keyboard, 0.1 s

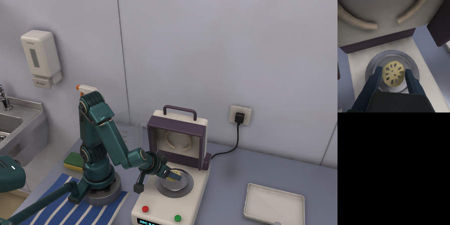R 7 784 729, 43 78 46, 73 0 -68, 44. Camera 1820, 0 59 81, 100 1 0

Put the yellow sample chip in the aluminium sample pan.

> d2 f6 w2 x1
